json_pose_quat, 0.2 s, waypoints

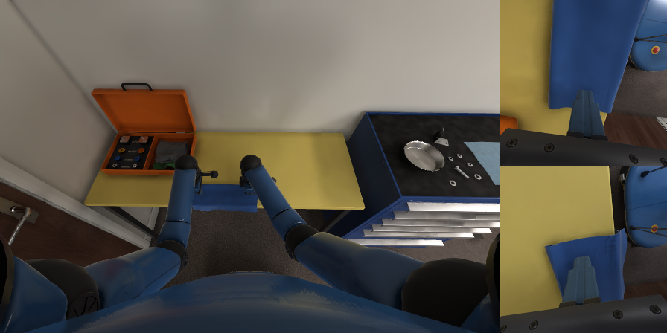R 506 -3 38, 0 0 -100, -100 2 0, 0. L 507 228 39, 0 0 -100, -100 2 0, 0. Base. Head 0 57. Camera 100 0 887, 54 0 -84, 0 -100 0
{"right": {"position": [0.506, -0.003, 0.038], "rotation": [0.002, 0.700, -0.714, 0.000], "gripper": 0.000}, "left": {"position": [0.507, 0.228, 0.039], "rotation": [0.001, 0.699, -0.715, 0.001], "gripper": 0.000}, "base": [0.000, 0.000, 0.000], "head": [0.000, 1.001]}

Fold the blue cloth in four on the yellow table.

{"right": {"position": [0.514, -0.003, 0.033], "rotation": [0.001, 0.700, -0.714, 0.001]}, "left": {"position": [0.515, 0.227, 0.034], "rotation": [0.001, 0.699, -0.715, 0.002]}}
